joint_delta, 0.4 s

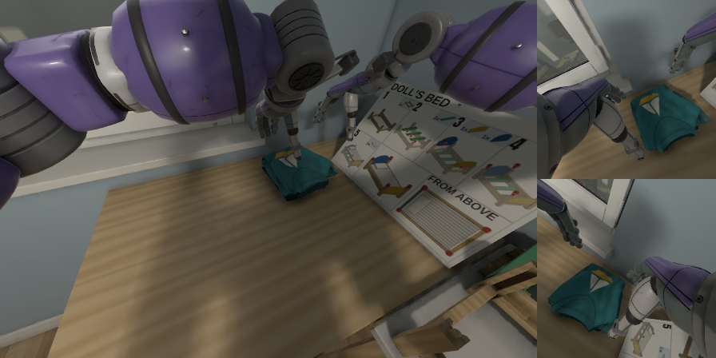R joints 137 62 -90 90 95 -63 12, 604 -272 969, -4 10 -99, 94 34 0, 96, tips 15 -12 123, 21 106 124, 4 106 125, -13 106 122. L joints 136 4 -86 90 63 -91 104, 554 -124 971, 5 -19 -98, -97 -26 0, 96, tips 15 12 123, 21 -106 124, 4 -106 125, -12 -106 122. Torso joints 301. Base. Head -12 42. Camera 200 -17 1188, 72 -15 -67, -20 -98 0

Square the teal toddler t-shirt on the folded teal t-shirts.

R541546475569477485540500t500500500i500499500m500500500r500500500 L527494496542533462549500t500500500i500500499m500500500r500500500 T499 B500500500
